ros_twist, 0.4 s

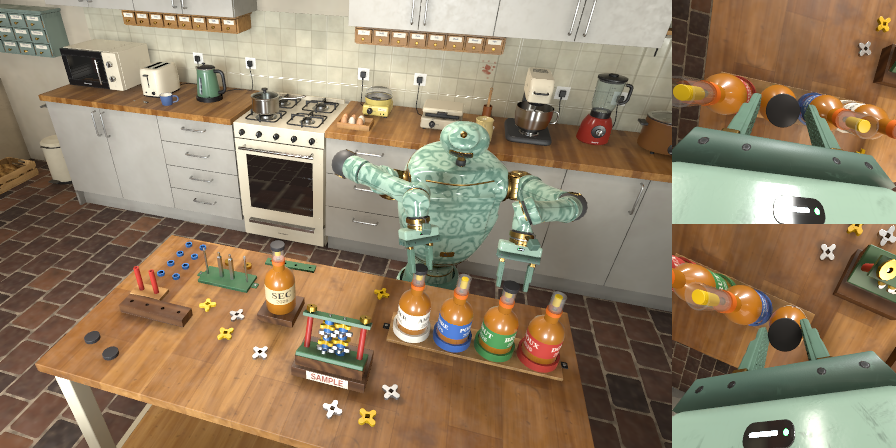R 575 -214 275, 37 11 -92, 31 -95 1, 44. L 652 33 273, 41 -13 -90, -31 -95 0, 62. Base. Camera 1625 -505 1106, -84 3 -54, 2 100 2

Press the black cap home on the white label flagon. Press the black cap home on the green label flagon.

right_twist: {linear: {x: 0.002, y: -0.001, z: 0.009}, angular: {x: 0.00, y: 0.00, z: 0.00}}
right_gripper: {position: 0.062}
left_twist: {linear: {x: -0.001, y: -0.001, z: 0.009}, angular: {x: 0.00, y: 0.00, z: 0.00}}
left_gripper: {position: 0.062}
cmd_vel: {linear: {x: 0.000, y: 0.000}, angular: {z: 0.000}}
